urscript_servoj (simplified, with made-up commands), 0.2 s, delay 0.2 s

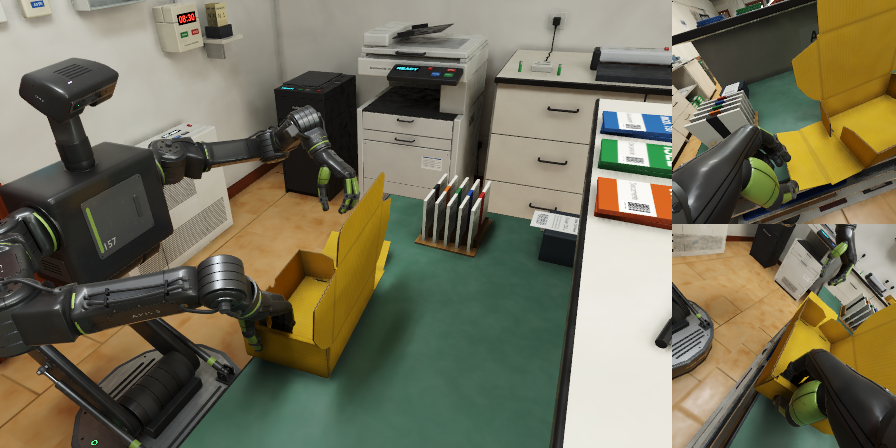R joints 100 30 -95 67 124 -76 -59, 547 -119 841, 1 -10 -99, -6 99 -10, 4, tips 17 38 123, 23 57 124, 4 58 124, -13 58 121, -26 57 109. L joints 66 64 -39 109 77 -79 48, 503 275 906, 4 -37 -93, -100 -6 -2, 27, tips 15 -25 124, 21 -67 125, 4 -68 125, -12 -68 122, -28 -70 109. Torso joints 220. Base. Camera 966 -601 1460, -40 76 -52, 90 44 -5
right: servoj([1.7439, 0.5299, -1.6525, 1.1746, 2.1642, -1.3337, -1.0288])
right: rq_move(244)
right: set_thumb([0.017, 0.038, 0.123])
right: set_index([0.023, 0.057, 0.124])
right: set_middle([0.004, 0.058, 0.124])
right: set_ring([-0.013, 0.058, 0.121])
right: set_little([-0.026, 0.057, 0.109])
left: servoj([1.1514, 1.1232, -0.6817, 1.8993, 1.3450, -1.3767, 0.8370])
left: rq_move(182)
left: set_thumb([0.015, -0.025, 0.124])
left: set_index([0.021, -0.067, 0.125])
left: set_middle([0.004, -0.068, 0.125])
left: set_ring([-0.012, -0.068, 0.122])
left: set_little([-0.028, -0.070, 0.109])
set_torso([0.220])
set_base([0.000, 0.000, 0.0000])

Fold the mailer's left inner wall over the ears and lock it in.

right: servoj([1.7362, 0.5283, -1.6580, 1.1750, 2.1611, -1.3319, -1.0303])
right: rq_move(255)
right: set_thumb([0.018, 0.067, 0.109])
right: set_index([0.021, 0.044, 0.119])
right: set_middle([0.004, 0.056, 0.123])
right: set_ring([-0.012, 0.056, 0.120])
right: set_little([-0.026, 0.056, 0.108])
left: servoj([0.9614, 1.2385, -0.6688, 1.9263, 1.3560, -1.1882, 0.8520])
left: rq_move(210)
left: set_thumb([0.015, -0.030, 0.123])
left: set_index([0.021, -0.063, 0.125])
left: set_middle([0.004, -0.064, 0.125])
left: set_ring([-0.012, -0.065, 0.122])
left: set_little([-0.028, -0.068, 0.109])
